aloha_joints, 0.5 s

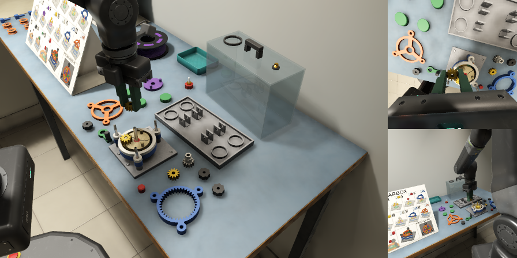R joints -18 24 105 0 52 -25, 440 54 115, 0 0 -100, 68 -74 0, 25. Torso joints 458. Base. Camera 407 -542 567, 22 70 -68, 95 -31 -1
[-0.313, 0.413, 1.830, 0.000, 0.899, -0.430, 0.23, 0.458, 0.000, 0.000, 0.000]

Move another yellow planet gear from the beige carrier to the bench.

[-0.470, 0.539, 1.906, 0.002, 0.694, 0.051, 0.00, 0.458, 0.000, 0.000, 0.000]
